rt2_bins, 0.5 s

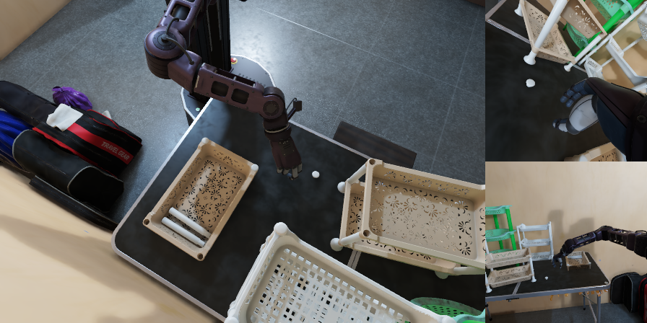R 484 -485 768, 5 -4 -100, 83 -55 6, 33, tips 13 16 105, 21 61 106, 5 62 106, -9 33 55, -18 33 50. Camera 506 -802 1475, -18 35 -92, 88 48 1

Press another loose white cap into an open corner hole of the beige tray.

0 183 160 106 130 130 116 147 128 128 128 128 128 128 128 128 128 128 128 128 128 128 128
